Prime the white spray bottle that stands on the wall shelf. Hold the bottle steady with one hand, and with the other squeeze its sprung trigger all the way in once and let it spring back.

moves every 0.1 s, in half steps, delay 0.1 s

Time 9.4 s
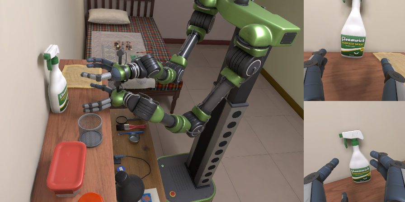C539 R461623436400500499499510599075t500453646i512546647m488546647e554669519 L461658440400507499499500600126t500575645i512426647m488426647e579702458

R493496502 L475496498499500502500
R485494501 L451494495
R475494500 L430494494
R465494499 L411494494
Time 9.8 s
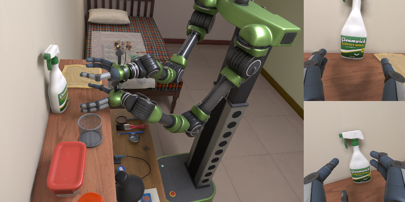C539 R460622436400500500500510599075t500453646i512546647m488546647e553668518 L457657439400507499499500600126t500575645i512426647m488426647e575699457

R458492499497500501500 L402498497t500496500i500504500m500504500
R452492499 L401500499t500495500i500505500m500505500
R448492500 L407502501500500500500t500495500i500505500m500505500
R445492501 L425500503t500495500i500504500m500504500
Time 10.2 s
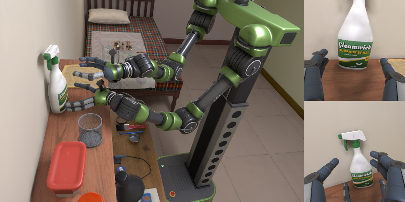C539 R454622435400500500500511599075t500453646i512546647m488546647e550665518 L443657438400507499499500600125t500572646i512430647m488430647e568693455

R443494500 L446500505t500495500i500505500m500505500
R442494502 L469498505t500496500i500504500m500504500
R445494501500500500500 Lt500496500i500504500m500504500
R448496504 Lt500496500i500504500m500504500
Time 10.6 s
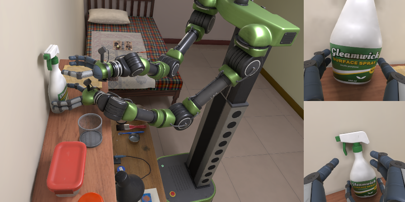C539 R443621434400500500500511599075t500453646i512546647m488546647e544657518 L432658438400507500500500600112t500565646i512436647m488436647e561687454

R450496505 Lt500496500i500504500m500504500
R456498505 L503498503t500496500i500504500m500504500
R463498505 Lt500496500i500504500m500504500
R473498506 Lt500496500i500504500m500499500
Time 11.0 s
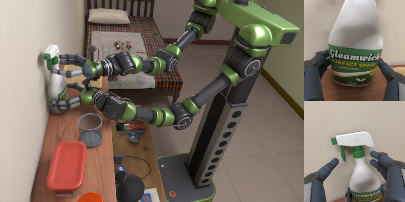C539 R435621434400500500500511599075t500453646i512546647m488546647e540651518 L432658438400507499499500600102t500560646i512441647m488440647e561686454

R482498505 Lt500501500i500504500m500499500
Lt500498500i500501500m500503500
Lt500493501i500505501m500507501
Lt500487501i500508501m500510501
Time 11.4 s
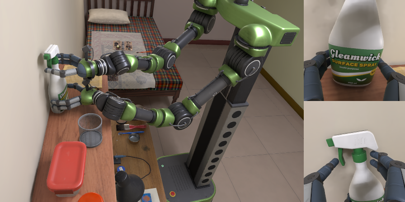C539 R432621434400500500500511599075t500453646i512546647m488546647e539648518 L432658438400507499499500600101t500559646i512442647m488441647e561686454

Li500509501
Lt500488501i500510501m500509501
Lm500510501
hold
hold
R504496506
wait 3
R506498508t500503500i500498500m500498500
Rt500505500i500497500m500497500
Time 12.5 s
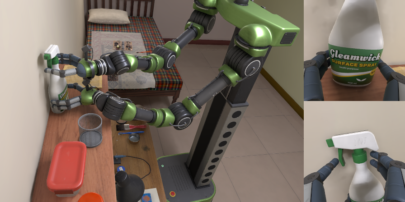C539 R432621434400500500500511599075t500453646i512545647m488545647e539648518 L432658438400507499499500600098t500558646i512442647m488442647e561686454

R506498508t500503500
R506498506t500504500i500496500m500496500
R506498506t500512498i500490499m500490499
Rt500503500i500498500m500498500
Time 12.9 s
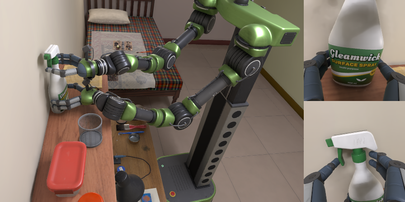C539 R432621434400500500500511599067t500458646i512542647m488542647e539649518 L432658438400507499499500600098t500558646i512442647m488442647e561686454

Rt500499500
Rt500500501i500500501m500500501
Ri500498500m500498500
Rt500503500i500498500m500498500
Rt500504500
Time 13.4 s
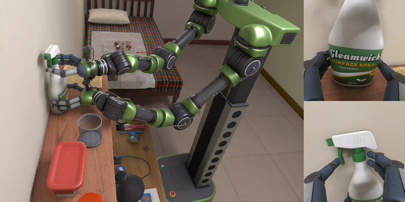C539 R433621434400500500500511599061t500459646i512538647m488538647e539649518 L432658437400507499499500600098t500558646i512443647m488442647e561686454

Rt500501500i500497500m500497500
R503496509t500505499i500496499m500496499
R503496511t500511498i500492499m500492499
R502498513t500518496i500488498m500488498
R502498513t500520496i500486498m500486498
Rt500520496i500484497m500483497
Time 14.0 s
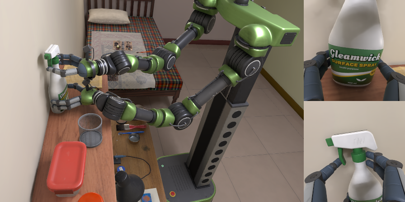C539 R432621435400500500500511599048t500467644i512532646m488532646e539650518 L432658438400507499499500600098t500558646i512443647m488442647e561686454

Ri500485497m500484497
Rt500510499i500490499m500490499
Ri500489498m500489498
R504496508t500516496i500486497m500485497
